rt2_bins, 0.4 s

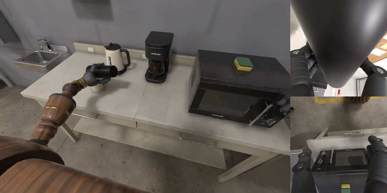R 436 -370 400, 0 0 -100, 0 100 0, 126, tips 0 -75 145, 23 74 147, 0 74 147, -23 74 147. L 736 444 190, 90 -43 0, 12 25 96, 67, tips 0 44 144, 23 -39 146, 0 -40 146, -23 -41 146. Camera 129 20 663, 68 17 -71, 25 -97 0

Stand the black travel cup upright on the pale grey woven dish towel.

0 128 128 128 128 128 128 0 128 128 128 128 128 128 128 128 128 128 128 128 127 122 119 151 124 128 150 128 128 128 128 128 128 128 128 128 128 128 128
